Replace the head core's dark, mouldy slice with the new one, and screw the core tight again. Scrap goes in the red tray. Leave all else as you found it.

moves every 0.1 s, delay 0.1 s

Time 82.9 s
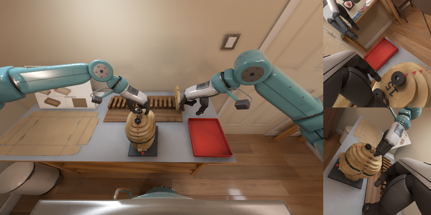C549 R525581314500600500406500535027t515518624i515576626m506544574e607562277 L472594321500600501400500505020t512479625i516431626m506457575e389537286 E500549

L495500541t501499500
L516498536
L526498514i499509498e522495516
L521497479t499500500i499503499e504491503
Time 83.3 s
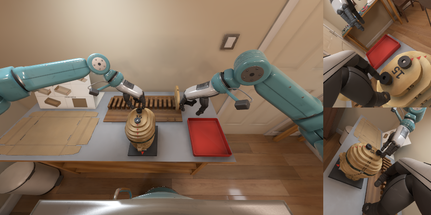C549 R525582314500600500406500535027t515518624i515576626m506544574e606562277 L469594331501600500400501505017t516475625i516429626m506457575e392539289 E500549

L505497458e483492488
L484499465e475497481
L473501486t511492500
L479500521
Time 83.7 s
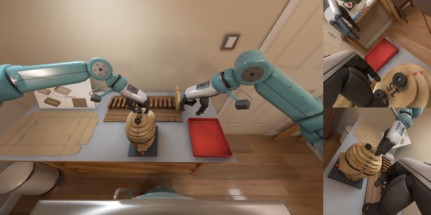C549 R525581314500600500406500535027t515518624i515576626m506544574e607562277 L470593320500600501400500505018t513477625i515432625m506457575e386537285 E500549

L495501542t501499500
L516500536i499501500
L526503513i499508499e522497516
L521500479i500503500e504492503
